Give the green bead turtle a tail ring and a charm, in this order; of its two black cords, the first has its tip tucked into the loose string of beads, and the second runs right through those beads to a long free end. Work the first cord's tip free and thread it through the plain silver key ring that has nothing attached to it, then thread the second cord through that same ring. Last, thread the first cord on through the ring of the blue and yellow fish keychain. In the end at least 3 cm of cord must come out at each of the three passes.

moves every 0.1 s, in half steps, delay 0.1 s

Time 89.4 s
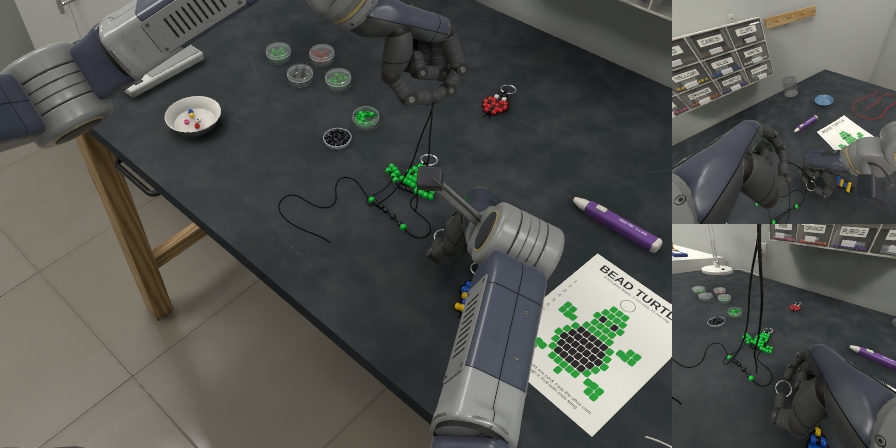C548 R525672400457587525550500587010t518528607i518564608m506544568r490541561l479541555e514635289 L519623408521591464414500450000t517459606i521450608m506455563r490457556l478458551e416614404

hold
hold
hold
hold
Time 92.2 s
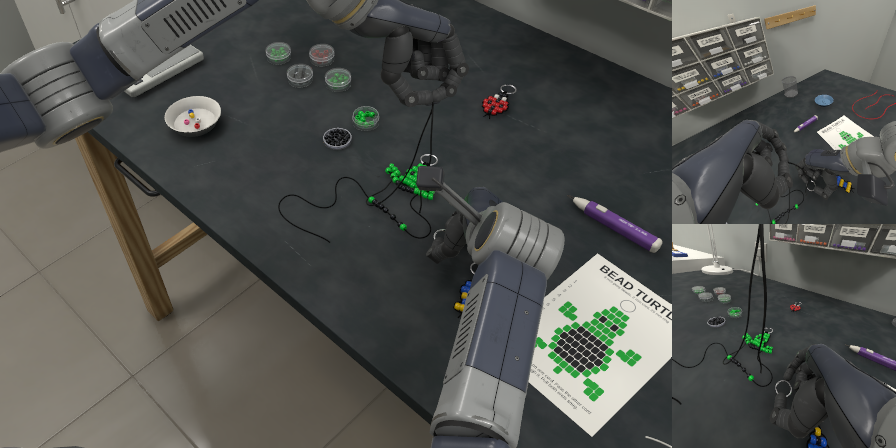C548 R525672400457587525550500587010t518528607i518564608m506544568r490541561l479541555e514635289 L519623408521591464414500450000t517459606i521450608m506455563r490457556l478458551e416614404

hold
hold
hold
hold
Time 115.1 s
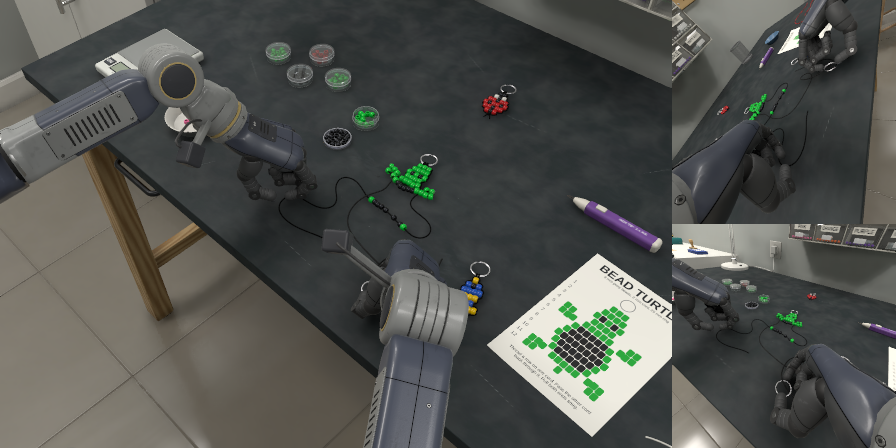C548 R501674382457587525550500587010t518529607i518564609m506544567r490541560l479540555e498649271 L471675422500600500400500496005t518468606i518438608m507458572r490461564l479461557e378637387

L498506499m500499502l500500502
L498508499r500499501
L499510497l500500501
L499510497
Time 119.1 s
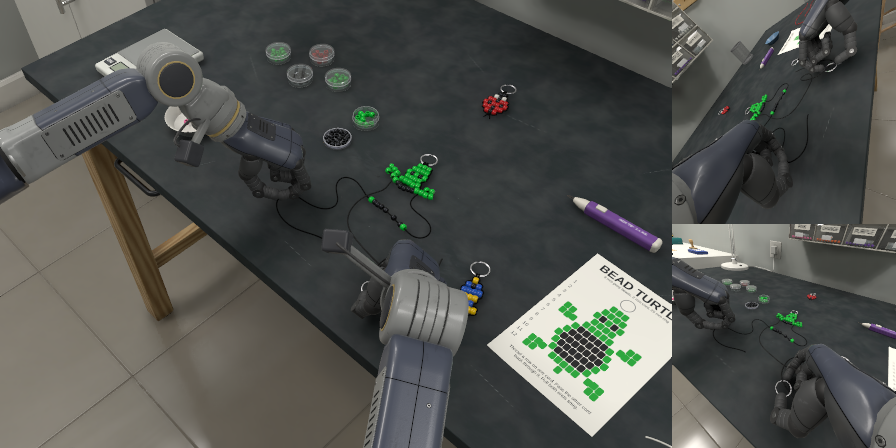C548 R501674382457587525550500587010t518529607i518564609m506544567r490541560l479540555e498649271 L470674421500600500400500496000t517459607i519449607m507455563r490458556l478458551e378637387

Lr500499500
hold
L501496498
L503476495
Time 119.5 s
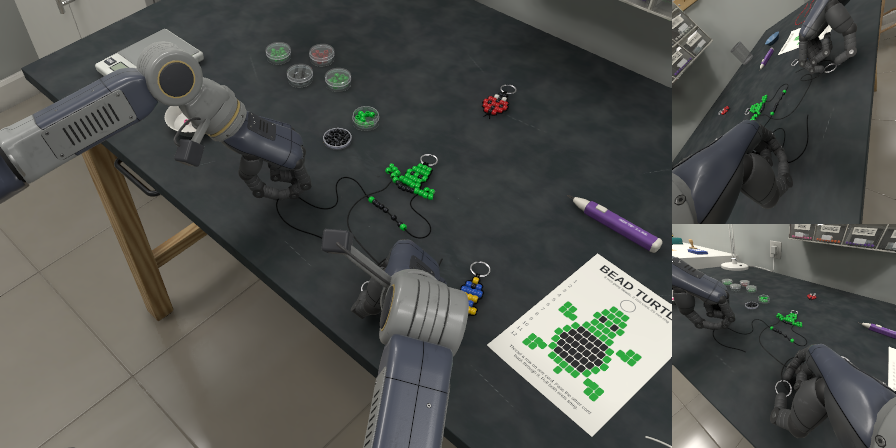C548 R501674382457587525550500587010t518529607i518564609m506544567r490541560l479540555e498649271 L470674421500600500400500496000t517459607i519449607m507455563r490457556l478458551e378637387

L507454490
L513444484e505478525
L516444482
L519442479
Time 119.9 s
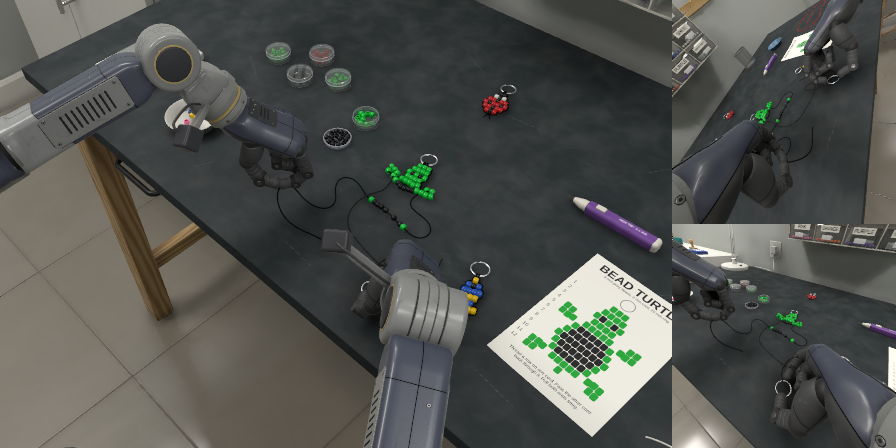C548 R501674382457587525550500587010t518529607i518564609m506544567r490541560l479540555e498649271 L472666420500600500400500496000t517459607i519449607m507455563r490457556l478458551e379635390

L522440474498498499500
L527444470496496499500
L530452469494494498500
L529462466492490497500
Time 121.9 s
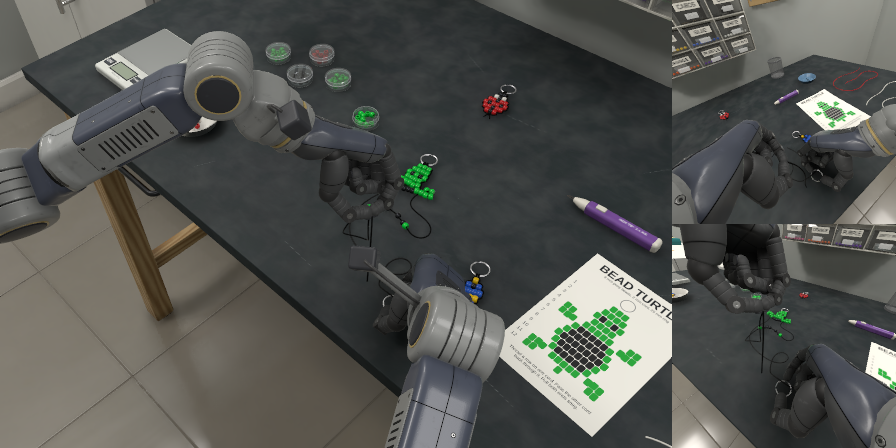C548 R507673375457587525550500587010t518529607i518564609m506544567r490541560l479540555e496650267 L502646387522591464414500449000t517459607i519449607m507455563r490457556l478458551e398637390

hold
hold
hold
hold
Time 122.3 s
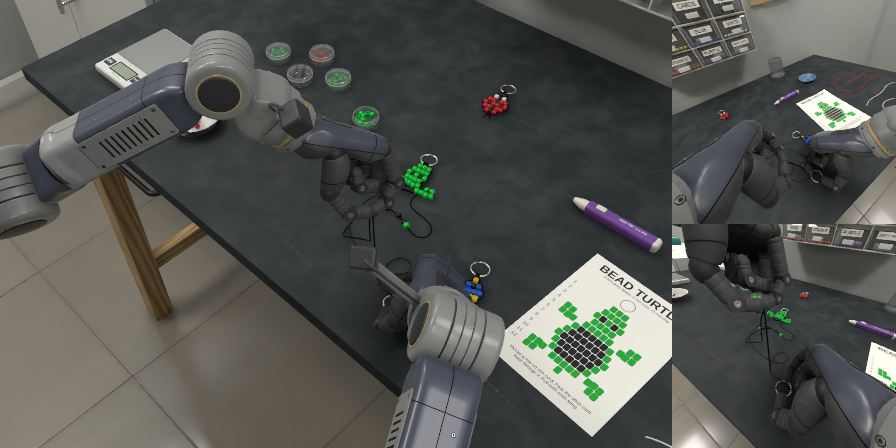C548 R507673375457587525550500587010t518529607i518564609m506544567r490541560l479540555e496650267 L502646387521591464414500449000t517459607i519449607m507455563r490457556l478458551e398637390

hold
hold
hold
hold
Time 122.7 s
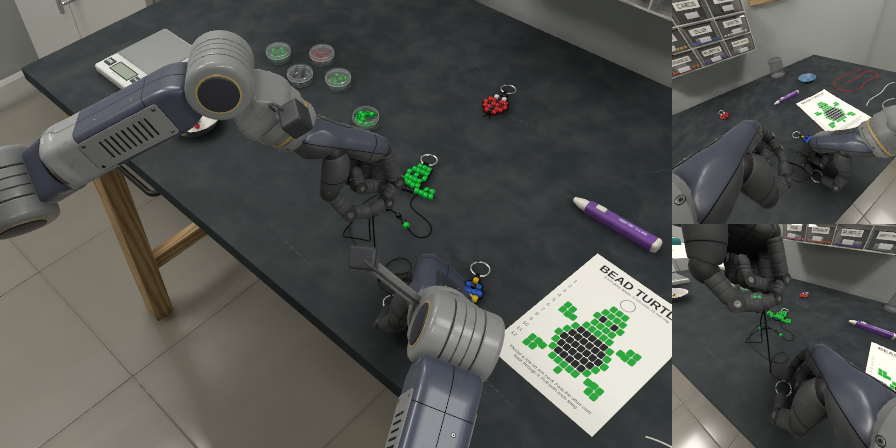C548 R507673375457587525550500587010t518529607i518564609m506544567r490541560l479540555e496650267 L502646387521591464414500449000t517459607i519449607m507455563r490457556l478458551e398637390

hold
hold
hold
hold
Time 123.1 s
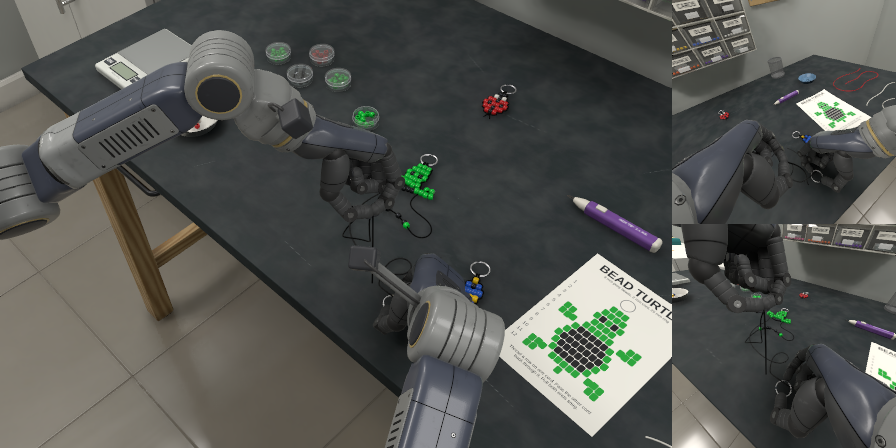C548 R507673375457587525550500587010t518529607i518564609m506544567r490541560l479540555e496650267 L502646387521591464414500449000t517459607i519449607m507455563r490457556l478458551e398637390

hold
hold
hold
hold
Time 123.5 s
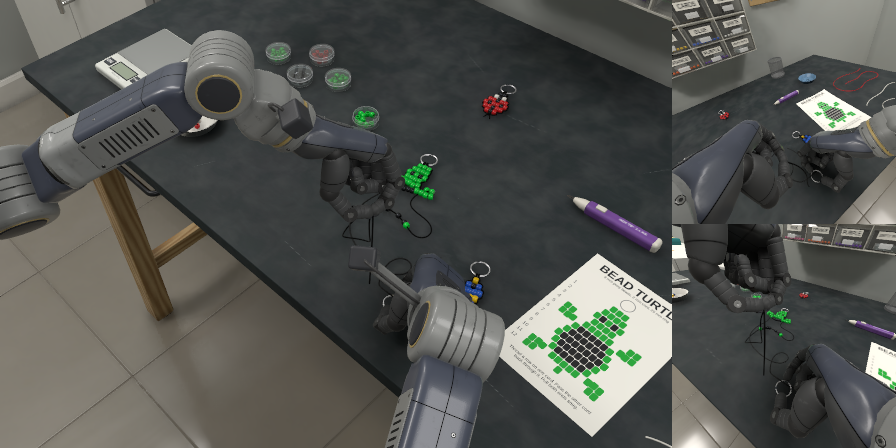C548 R507673375457587525550500587010t518529607i518564609m506544567r490541560l479540555e496650267 L502646387521591464414500449000t517459607i519449607m507455563r490457556l478458551e398637390

hold
hold
hold
hold
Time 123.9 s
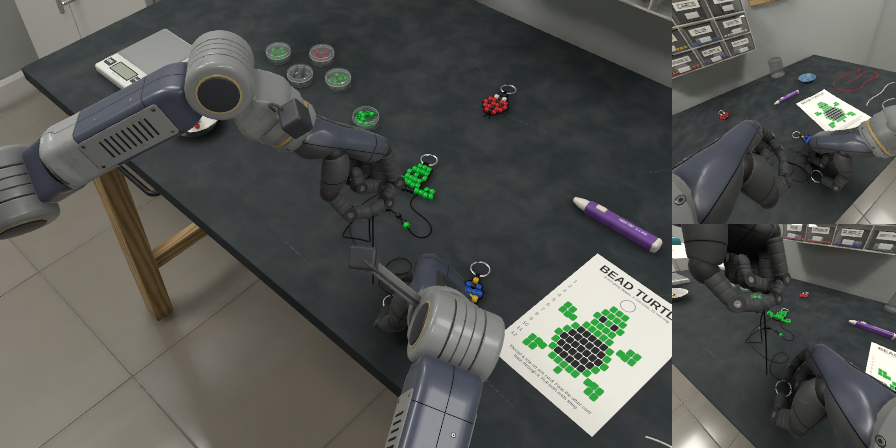C548 R507673375457587525550500587010t518529607i518564609m506544567r490541560l479540555e496650267 L502646387521591464414500449000t517459607i519449607m507455563r490457556l478458551e398637390

hold
hold
hold
hold
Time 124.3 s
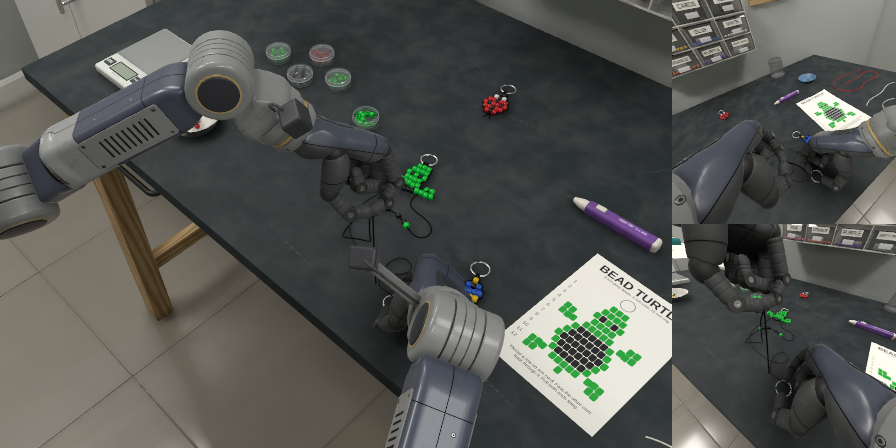C548 R507673375457587525550500587010t518529607i518564609m506544567r490541560l479540555e496650267 L502646387521591464414500449000t517459607i519449607m507455563r490457556l478458551e398637390

hold
hold
hold
hold
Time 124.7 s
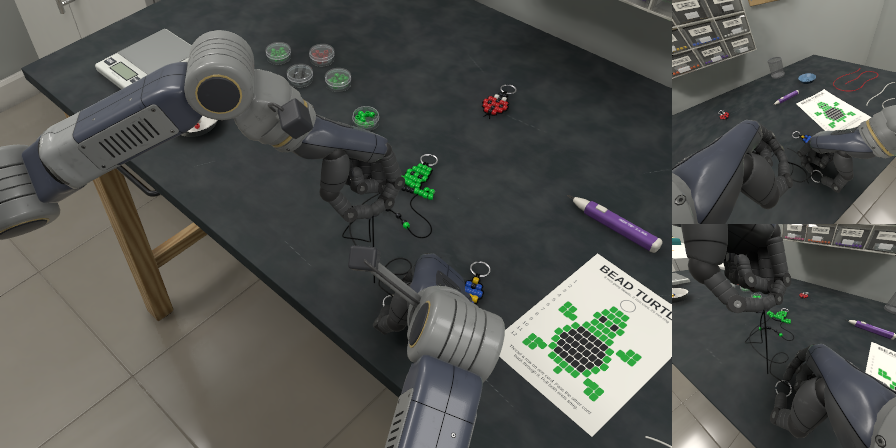C548 R507673375457587525550500587010t518529607i518564609m506544567r490541560l479540555e496650267 L502646387521591464414500449000t517459607i519449607m507455563r490457556l478458551e398637390

hold
hold
hold
hold
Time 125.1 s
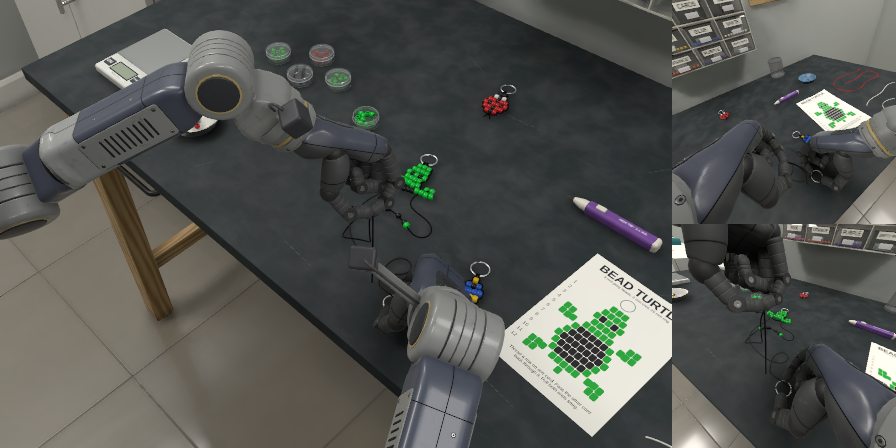C548 R507673375457587525550500587010t518529607i518564609m506544567r490541560l479540555e496650267 L502646387521591464414500449000t517459607i519449607m507455563r490457556l478458551e398637390

hold
hold
hold
hold
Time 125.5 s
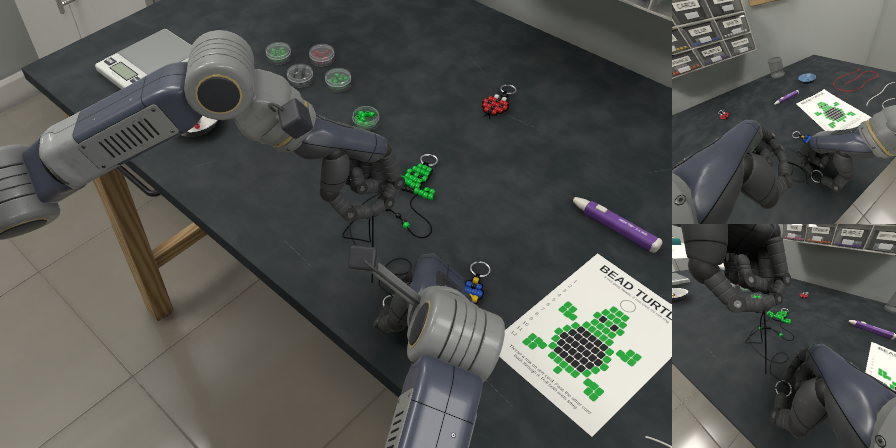C548 R507673375457587525550500587010t518529607i518564609m506544567r490541560l479540555e496650267 L502646387521591464414500449000t517459607i519449607m507455563r490457556l478458551e398637390

hold
hold
hold
hold
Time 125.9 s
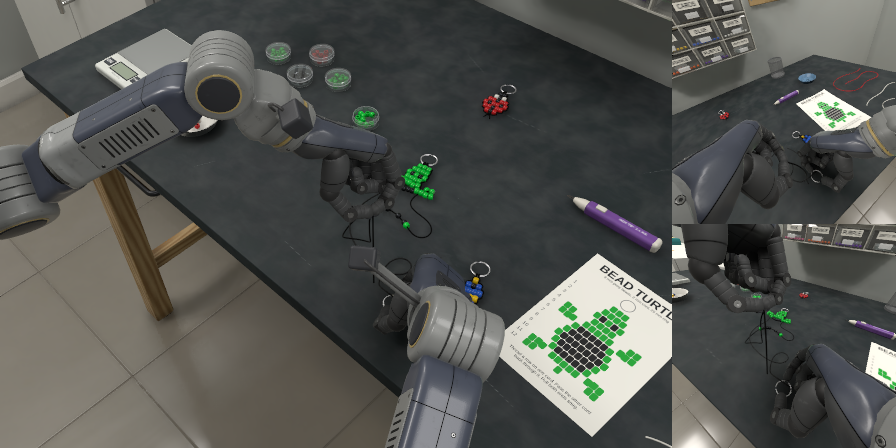C548 R507673375457587525550500587010t518529607i518564609m506544567r490541560l479540555e496650267 L502646387521591464414500449000t517459607i519449607m507455563r490457556l478458551e398637390

hold
hold
hold
hold
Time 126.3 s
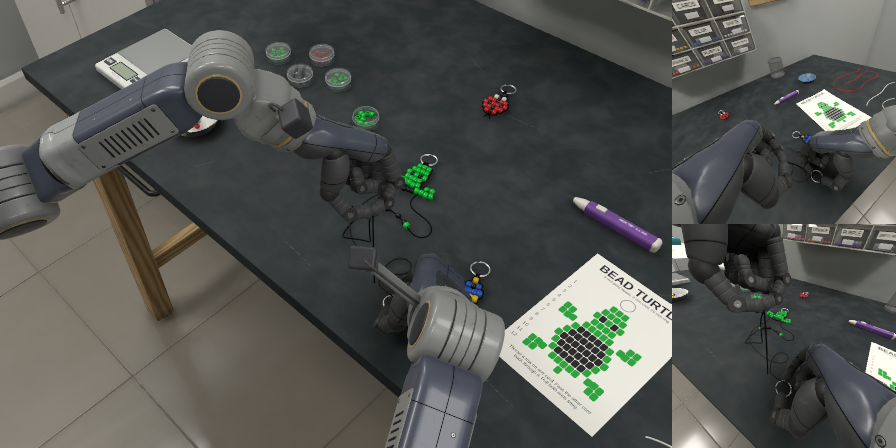C548 R507673375457587525550500587010t518529607i518564609m506544567r490541560l479540555e496650267 L502646387521591464414500449000t517459607i519449607m507455563r490457556l478458551e398637390

hold
hold
R484494506
R470490516
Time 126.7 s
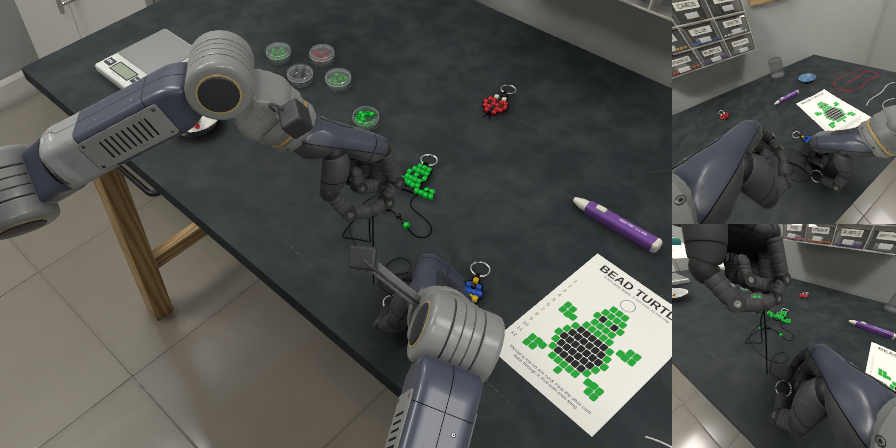C548 R507673375457587525550500587010t518529607i518564609m506544567r490541560l479540555e496650267 L502646387521591464414500449000t517459607i519449607m507455563r490457556l478458551e398637390

R470490516
R478490512
R487490506
R494488501
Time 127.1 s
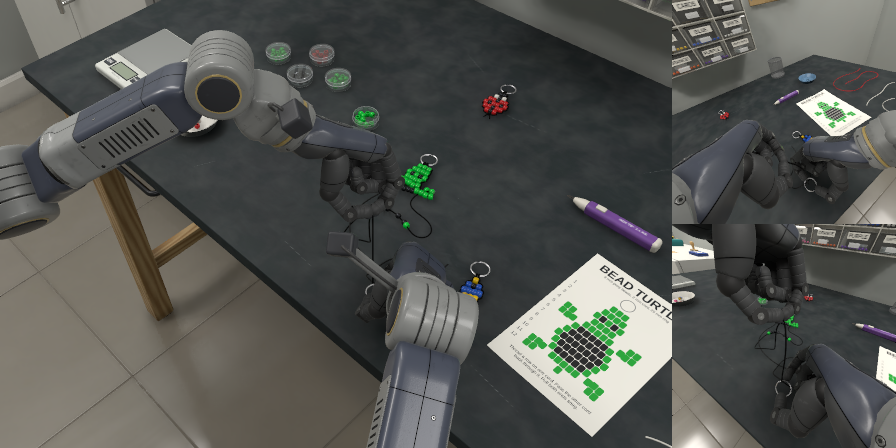C548 R501670379457587525550500587010t518528607i518564609m506544567r490541560l479540555e497650269 L502646387521591464414500449000t517459607i519449607m507455563r490457556l478458551e398637390

R497486501
R500482500
R500480500
R497480501
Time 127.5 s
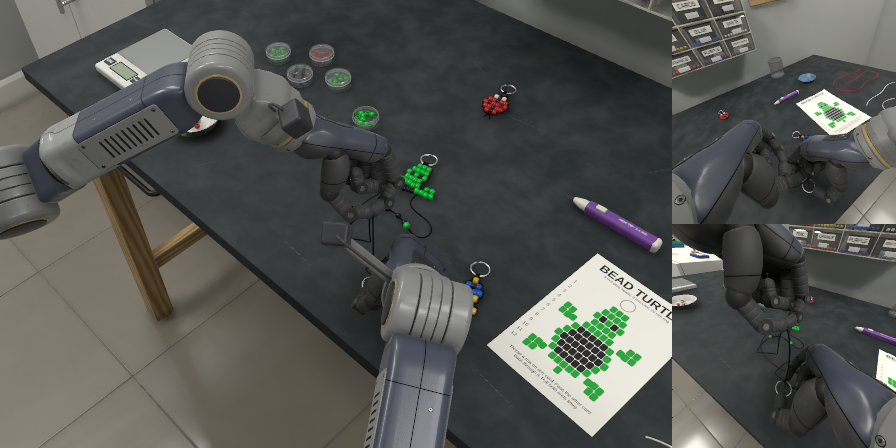C548 R501667379457587525550500587010t518529607i518564609m506544567r490541560l479540555e498649270 L502646387521591464414500449000t517459607i519449607m507455563r490457556l478458551e398637390

R497478501
R500480500
R498486499
R498494499
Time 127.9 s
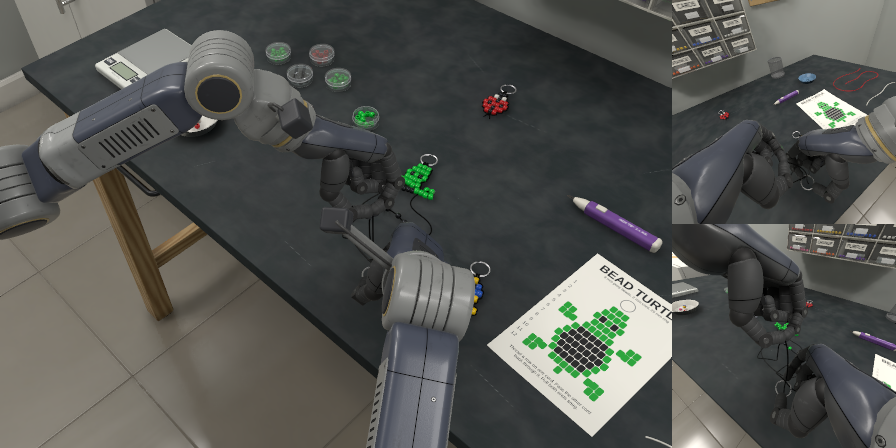C548 R501664380457587525550500587010t518529607i518564609m506544567r490541560l479540555e500648271 L502646387521591464414500449000t517459607i519449607m507455563r490457556l478458551e398637390

hold
hold
hold
hold
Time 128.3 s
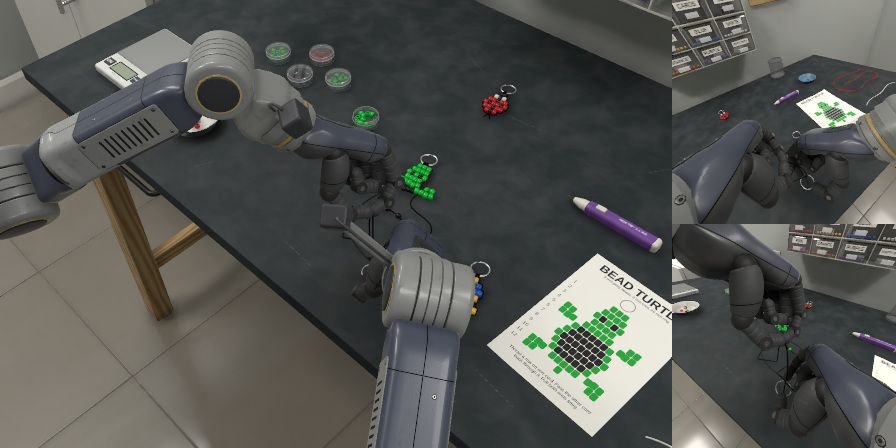C548 R501663380457587525550500587010t518529607i518564609m506544567r490541560l479540555e500648271 L502646387521591464414500449000t517459607i519449607m507455563r490457556l478458551e398637390

hold
hold
R500494500 L498512499
R501490503 L498526499
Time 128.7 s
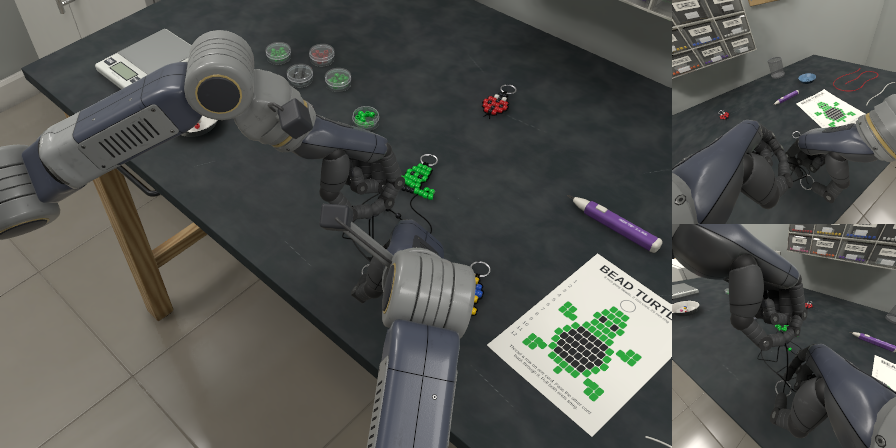C548 R501663380457587525550500587010t518528607i518564609m506544567r490541560l479540555e500648271 L502646387521591464414500449000t517459607i519449607m507455563r490457556l478458551e398637390

R499486504 L498532499
R498488506 L498530499
R499488509e518488509 L497528501
R498490513 L498524503
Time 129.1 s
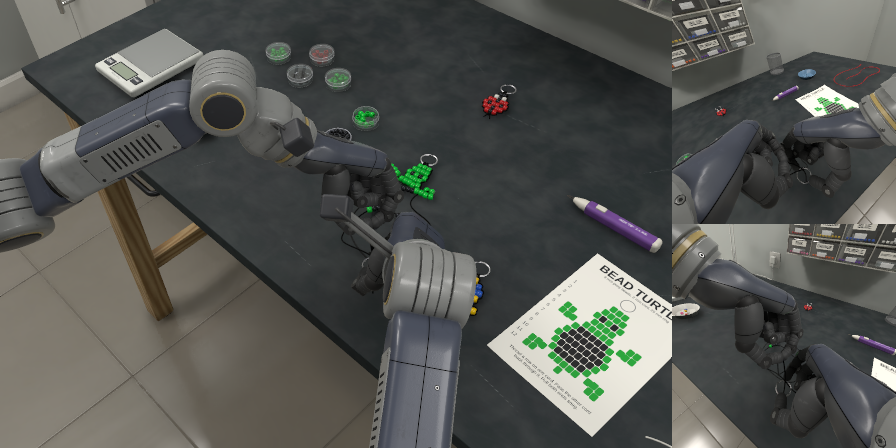C548 R501661381457587525550500587010t518528607i518564609m506544567r490541560l479540555e502647273 L502653387521591464414500450000t517459607i519449607m507455563r490457556l478458551e396639387

R496496517 L498518511
R494502520 L495512518
R495506523 L494512520i501505497
R495510523 L494516520i501506497
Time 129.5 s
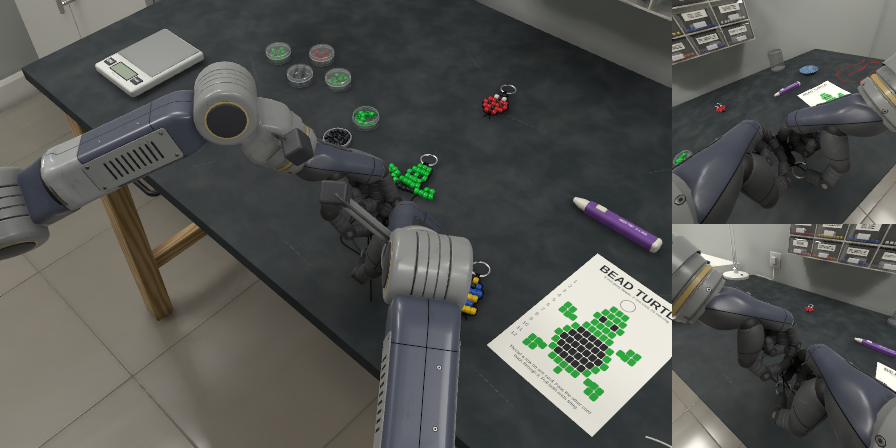C548 R501661385456587524550501587010t518528607i517564609m506544567r490541560l479540555e505644277 L501657390522591464414500449000t517459607i519449607m507455563r490457556l478458551e395641385

R494514520t501504498 L495520518
R495518518i501495498l500500499 L496522517
R496522517m500500499r500500499 L497526515
R496526514t499504498i501493497r500501498l500500498 L497530512
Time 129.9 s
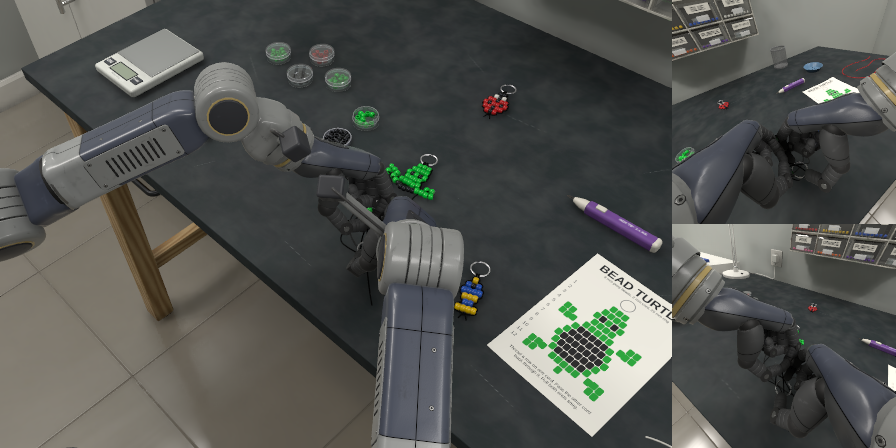C548 R500664390456587524550501587010t518529607i517564609m506544567r490541560l479540555e506644279 L500661394522591464414500449000t517459607i519450608m507456563r490457556l478458551e394641384

R495528511m500501498 L496532509
R497530508r500501498l500501499 L497534508e497502498
R498532506 L498536503
R498530503 L499534502
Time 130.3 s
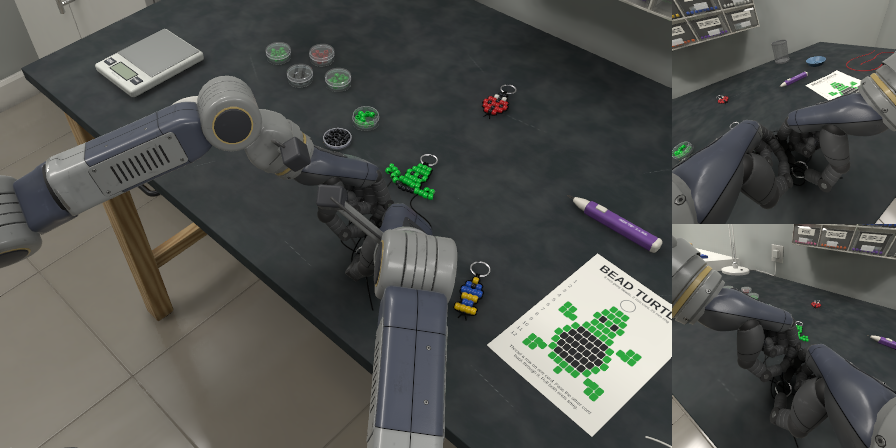C548 R499671392456587525550501587011t518529607i517564609m506545565r490542558l478541553e504644280 L500667397522591464414500449000t517459607i519450608m507456563r490457556l478458551e393642383

R498518499 L498522499t501494497i501505497
R498504499
hold
hold
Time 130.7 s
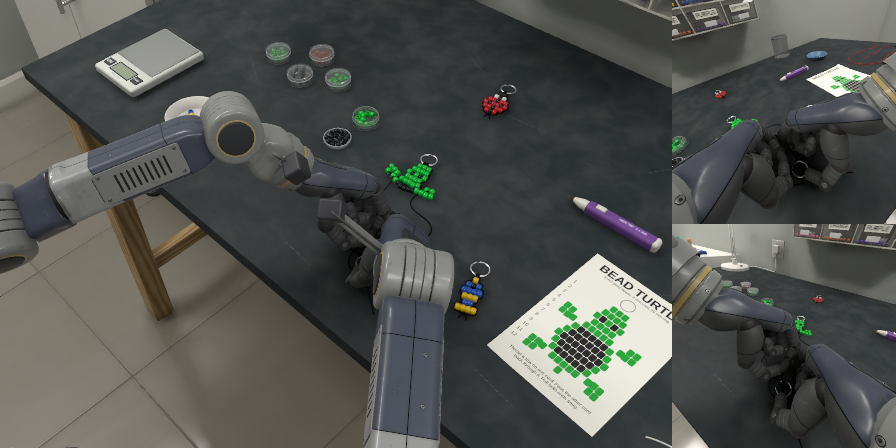C548 R499675393456587525550500587011t518528607i517564609m506545565r490543558l478541552e503645280 L499672398522591464414500449000t517459607i519450608m507456563r490457556l478458551e392643381

Lm500499500
Lt501496497i501502497m500500502r500501501l500501501
Lt500503500i499495499m500503504r500502503l501502504
Lt500509501i498489500m499501506r500502508l500501505
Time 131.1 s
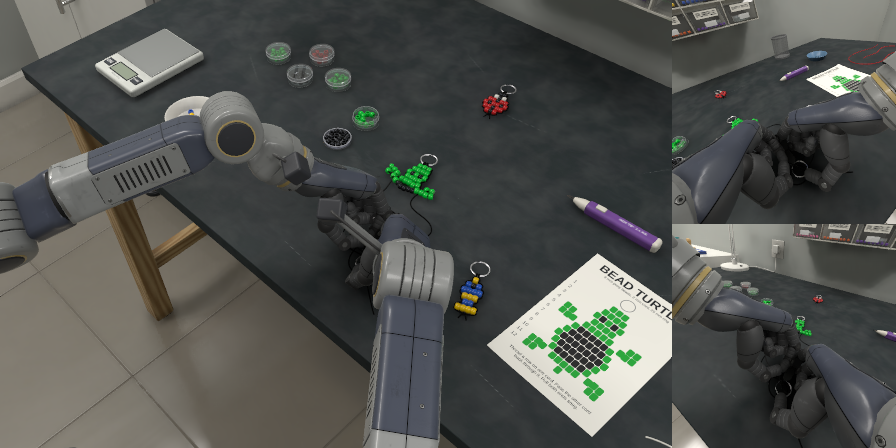C548 R499675393456587525550500587011t518528607i517564609m506545565r490543558l478541552e503645280 L499672398522591464414500449000t517459606i520449607m507456565r490458557l478459552e392643381

Lt500511502i498488501m499502508r500501505l501502507
Lt500508501i498487502m500500505
Lt500503499i498489502r500500502
Li498491502m500500502l500500502
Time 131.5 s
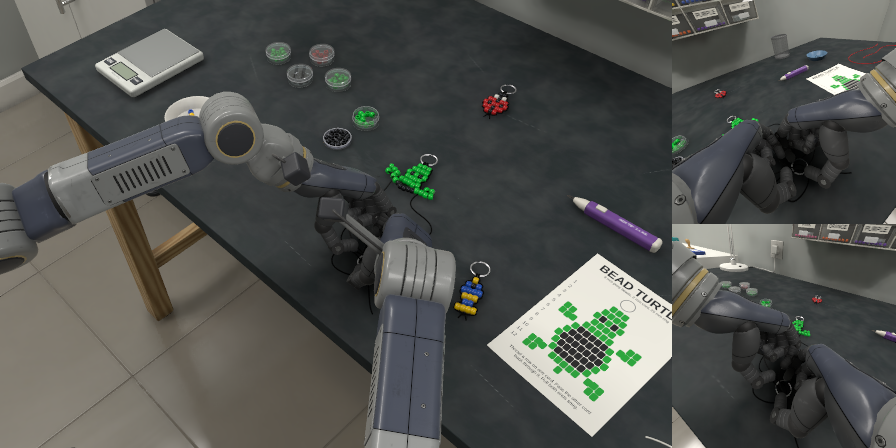C548 R500675393457586525550500586011t518528607i517564609m506545565r490543558l478541552e503645280 L499672398522591464414500449006t517469608i518439607m506458571r490459563l479461558e392643381

L502498497i499494502m500500502r500500502
L501496498m500499503r500500502
R494502498499498497500 L500494500m500499501
R494502498497498493500 L495488504i499497502r500501501
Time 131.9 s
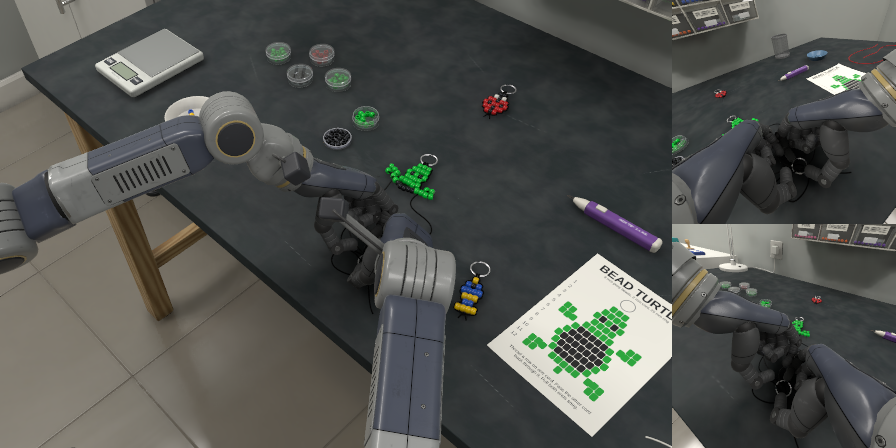C548 R500675393457587525550500586011t518529607i517564609m506545565r490543558l478541552e503645280 L499672398522591464414500449008t517469606i517435607m507457574r490459565l478461560e392643381

R494504498495498490500 L489482510
R497504498495500490500 L486478515i500500501
R498502499495500492500t500503499i501495498 L486478515i500503499
Rt500501499i500498499 L489480510i501504499
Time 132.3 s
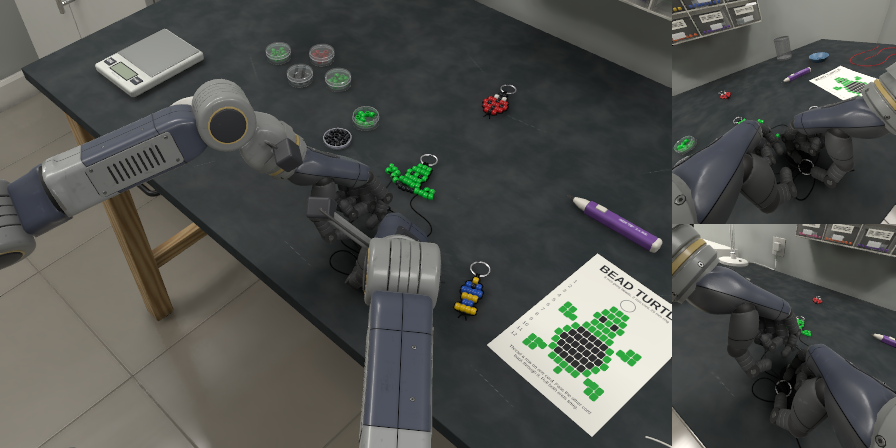C548 R499676393462590522550499587011t518528607i517564609m506545565r490543558l478541552e503645281 L497669401522591464414500449009t517469606i517433609m506457574r490460566l478461560e391643382

R499500497t500499500i500501500 L492484505
R499500497498500499500t500498500i500502500 L493488503i500502499
R499498497t500496500i500504500 L496488502
R499490497t499492500i499509500m500499503r500500502l500500502 L496488502
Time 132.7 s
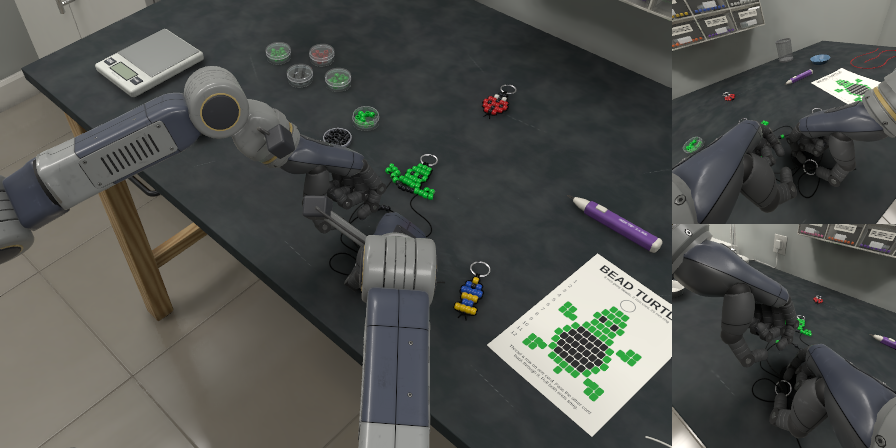C548 R499676393464591521550500587013t518527607i517565609m506545565r490543558l478541552e504644282 L495666402521591464414500449007t517469606i518436608m506457574r490460566l478461560e390642383

R499482497t499495500i499507499m500499505r500500503 L496488502
R501470498m500499507r500498506l501497504e514490504 L496486502
R501462498500502500500m500500506r500499504l500499503e517488507 L497488501
R511466498500510500500l500500503 L497492498501494503500
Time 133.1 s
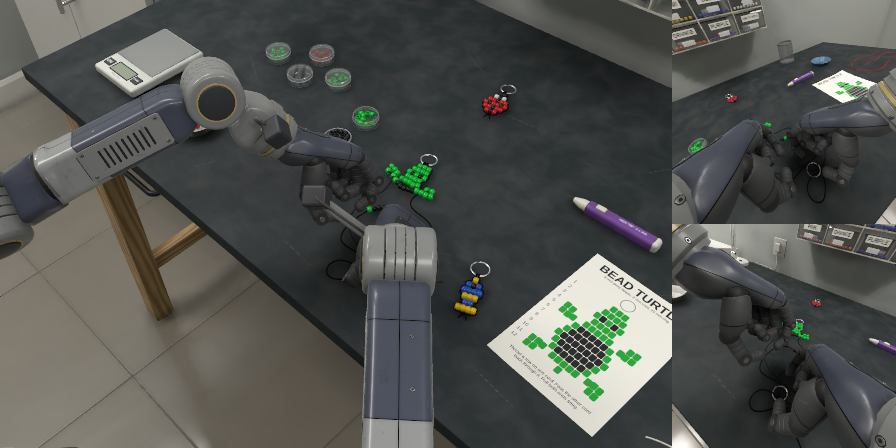C548 R499671393464591521550500587022t517521607i516573608m506543571r490541562l479540556e505644282 L495663403522591464414500449007t517469606i518436608m506457574r490460566l478461560e390641384

R521476497500518500500m500500502r500500502l500500502 L499494494504488505500
R531486496500526500500l501499503 L503496488506484506500
R538492494500532500500 L504496486507480507500
R542494494501534498500r500499501 L504498486507476507500e510502499
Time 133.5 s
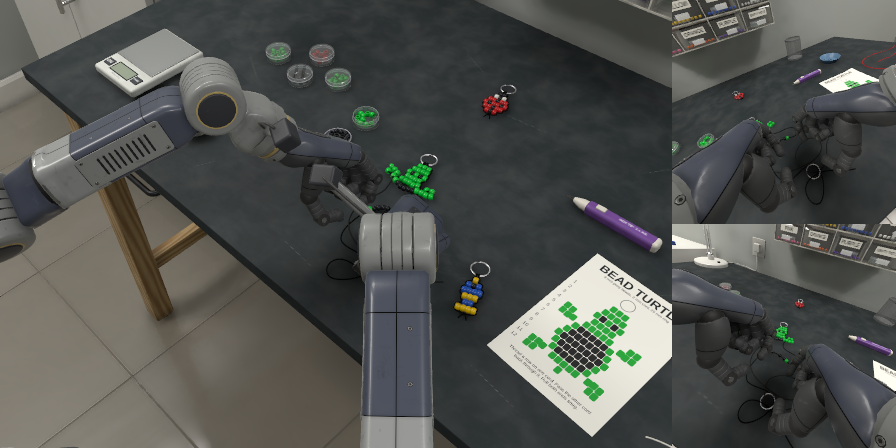C548 R506667393468591528566500575022t517521607i516573608m506543574r490541565l479539559e505643283 L495662402521593470421498439007t517469606i518436608m506457574r490460566l478461560e391642383

R544494495501536498500r500499501 L507498486507476507500
R541496496500536500500 L506498487509476508500
R541496496500536500500r500500501 L504500486509476508500
R541496496500536500500 L504500486507476507500
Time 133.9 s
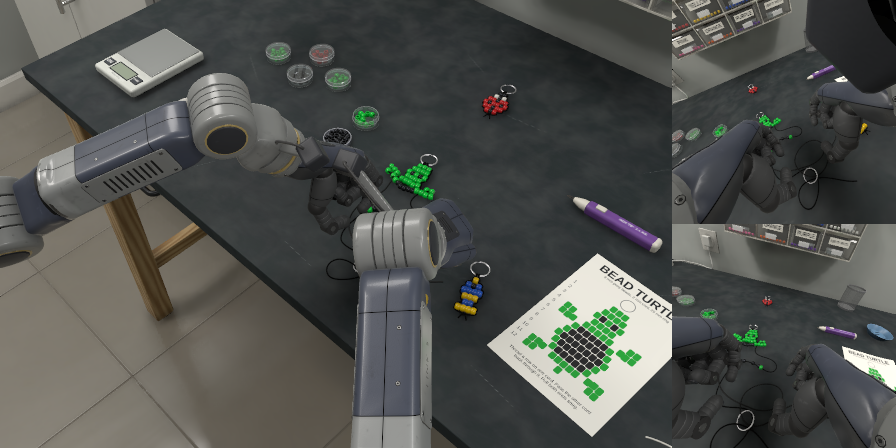C548 R516666392477591536584500555022t517521607i516573608m506543574r490540566l479539560e503644284 L496663399521596479433498425007t517469606i518436608m506457574r490460566l478461560e395642383

R541496496500534500500t500500499 L505498484507478507500
R541494496500534500500 L505498484509476508500
R544494495501536498500 L506500487509476508500
R541496496501536498500e509486520 L504500491506486506500
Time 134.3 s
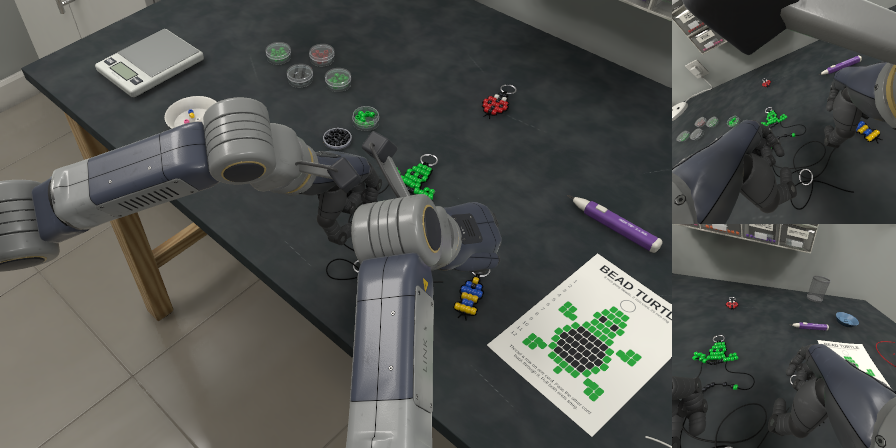C548 R525665392486591540594500534022t517521606i516573608m506543574r490540566l479539560e503644286 L498662397519597487446499416007t517469606i518436608m506457574r490460566l478461560e399642382

R539496495500534500500
R537498495500530500500 L498498499500500500500
R530504498500526500500
R518516498498516499500
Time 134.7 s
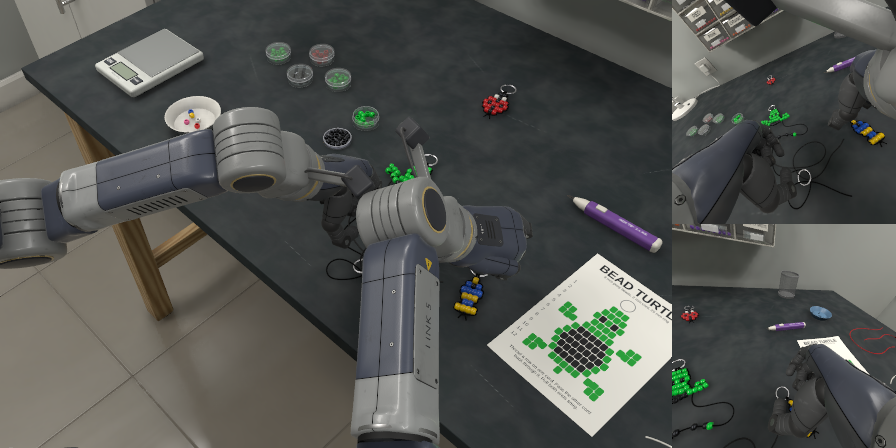C548 R535665392497590543600500507022t517521606i516573608m506543574r490540566l479539560e504641291 L498663397518598489450500413007t517469606i518436608m506457574r490460566l478461560e402642382

R508526498498508499500
R501520498
hold
hold
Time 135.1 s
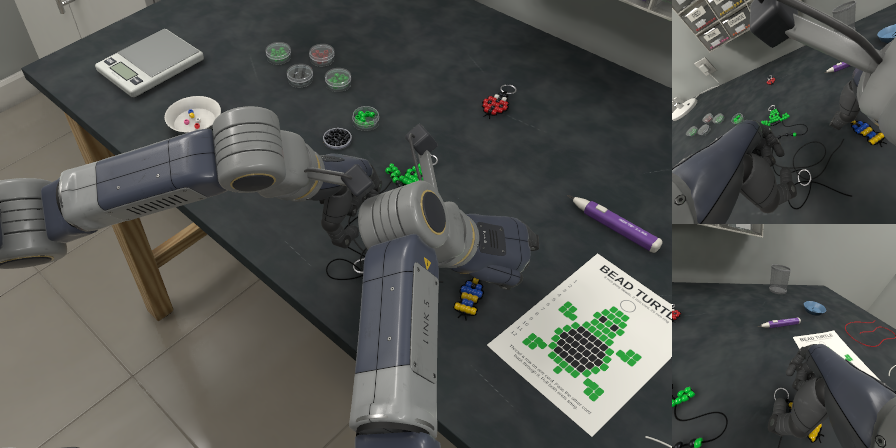C548 R536669391499591542600500504022t517521606i516573608m506543574r490540566l479539560e504641292 L498663397518598489450500413007t517469606i518436608m506457574r490460566l478461560e402642382

hold
R499514497
R499530497
R497530498
R497524498
